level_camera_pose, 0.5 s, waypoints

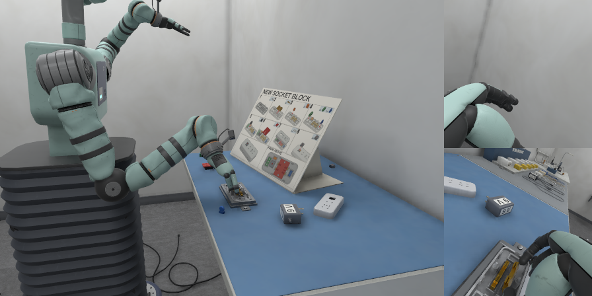R 34 350 784, 34 94 8, 23 0 -97, 22, tips 13 16 91, 14 62 91, 6 38 53. L -160 -125 1422, 90 42 -14, -12 -7 -99, 81, tips 13 10 103, 18 -89 104, 3 -89 105. Base. Camera 373, 0 28 96, 100 1 0
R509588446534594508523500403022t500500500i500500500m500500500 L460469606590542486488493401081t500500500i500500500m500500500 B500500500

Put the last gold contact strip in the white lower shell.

R508588446555583513523500403006t501507498i501492498 L460469605589542486488493401081
